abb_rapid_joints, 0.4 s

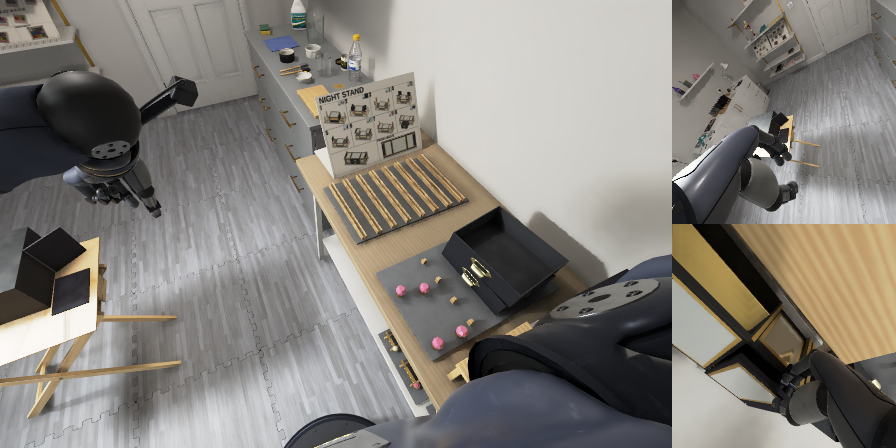R joints 19 87 -110 112 -9 -79 -4, 93 -636 192, 21 -98 1, -1 -1 -100, 4, tips 16 35 125, 24 54 125, 6 54 125, -10 43 56, -22 42 51. L joints 99 28 -92 110 64 -103 107, 530 100 475, 0 0 -100, -87 -50 0, 29, tips 15 -25 124, 24 -68 125, 7 -69 125, -10 -40 66, -21 -39 60. Torso joints 921. Base. Head -25 52. Camera 118 -33 825, 56 -26 -79, -43 -90 0
T_ROB_R: MoveAbsJ [18.9,86.7,-110.0,111.9,-9.2,-78.6,-4.1], vmax, fine, tool0;
T_ROB_R: g_MoveTo 3.9;
T_ROB_R: Set_thumb [15.6,35.2,124.9];
T_ROB_R: Set_index [23.5,54.3,125.4];
T_ROB_R: Set_middle [5.9,54.0,125.0];
T_ROB_R: Set_ring [-9.9,43.0,55.8];
T_ROB_R: Set_little [-21.7,41.6,50.7];
T_ROB_L: MoveAbsJ [99.3,28.3,-91.7,109.8,63.7,-102.7,107.4], vmax, fine, tool0;
T_ROB_L: g_MoveTo 28.7;
T_ROB_L: Set_thumb [14.6,-24.8,124.4];
T_ROB_L: Set_index [23.5,-68.3,125.5];
T_ROB_L: Set_middle [6.5,-68.6,125.5];
T_ROB_L: Set_ring [-9.6,-40.3,65.7];
T_ROB_L: Set_little [-21.5,-38.9,59.5];
Set_torso [920.8];
Set_base [0.0,0.0,0.0];
Set_head [-25.4,52.0];

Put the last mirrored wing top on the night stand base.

T_ROB_R: MoveAbsJ [18.6,85.1,-110.0,111.0,-8.6,-81.1,-4.4], vmax, fine, tool0;
T_ROB_R: g_MoveTo 0.0;
T_ROB_R: Set_thumb [16.8,45.5,122.0];
T_ROB_R: Set_index [22.9,48.8,123.4];
T_ROB_R: Set_middle [5.5,50.3,123.5];
T_ROB_R: Set_ring [-10.0,43.3,55.6];
T_ROB_R: Set_little [-21.4,41.6,50.7];
T_ROB_L: g_MoveTo 29.0;
T_ROB_L: Set_thumb [14.7,-24.9,124.4];
T_ROB_L: Set_index [23.5,-68.1,125.4];
T_ROB_L: Set_middle [6.4,-68.3,125.4];
T_ROB_L: Set_ring [-9.6,-40.2,65.3];
T_ROB_L: Set_little [-21.4,-39.0,59.5];
